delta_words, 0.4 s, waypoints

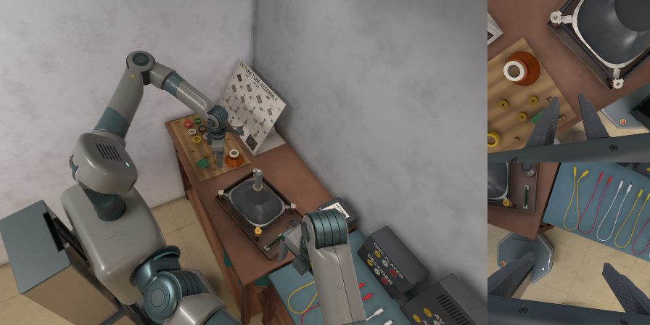R 160 765 269, 0 100 0, 63 0 -78, 128. L -89 1007 860, 0 100 -1, 4 -1 -100, 35. Base. Camera 1144, 1 76 65, 100 -2 0

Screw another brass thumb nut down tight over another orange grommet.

R right 0 L left 17 down 35 away 53 ccw 28 B500500500
